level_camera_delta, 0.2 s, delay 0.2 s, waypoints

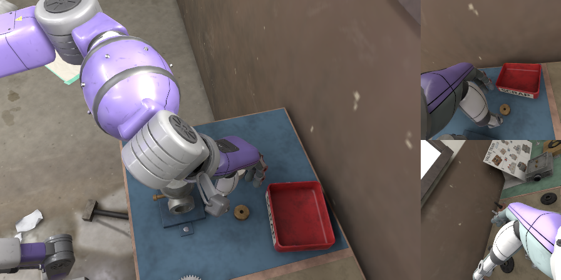R 17 341 -70, 74 29 61, 50 36 -79, 96, tips 15 -12 123, 21 106 124, 4 106 125, -13 107 122. L 51 522 237, 10 98 -15, -70 -3 -72, 55, tips 15 -12 125, 24 -82 125, 6 -82 125, -10 -40 66. Camera 611, 0 84 55, 100 -1 0

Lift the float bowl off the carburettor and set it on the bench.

R500500500500500500500 L459435522476517482520t500511500i500491500m500491500r500499499
